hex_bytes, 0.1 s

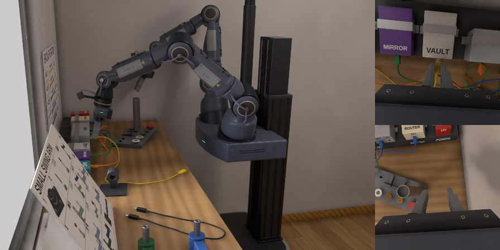R -249 348 1942, -42 90 -10, -22 0 98, 40. L -357 448 1460, -25 97 -6, -24 -1 97, 12. Base. Camera 548, 0 27 96, 100 -1 0

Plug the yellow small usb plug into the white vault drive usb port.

800800800800800800A2E7BB7FE86A800800800EF9800800800
